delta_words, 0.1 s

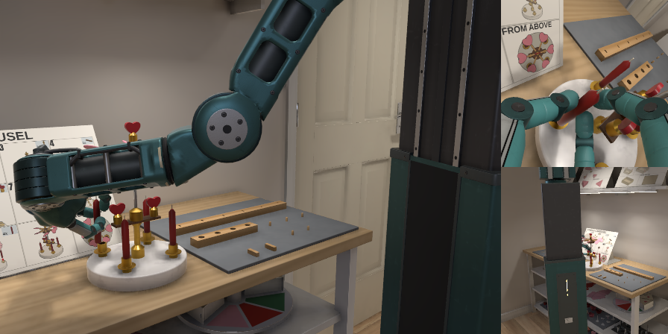R -290 241 800, 27 47 84, 96 -3 -29, 14, tips 0 -15 152, 14 8 151, -13 7 152. Base. Camera 1162, 0 18 98, 100 0 0

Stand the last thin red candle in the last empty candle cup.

R right 4 down 1 away 11 tipaway 0 close 14t500510495i497493498m505492496 B500500500
